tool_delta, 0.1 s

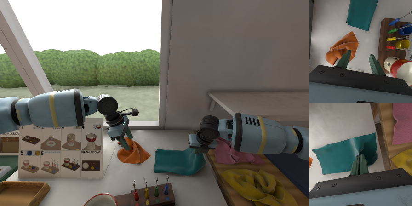R 220 482 354, 0 98 20, 100 1 -8, 2. L -120 388 335, 29 96 -1, -1 -1 -100, 55. Base. Head 0 29. Camera 578, 0 48 88, 100 0 0

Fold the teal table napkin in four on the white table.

R502482489500500500498 B500500500 E499501
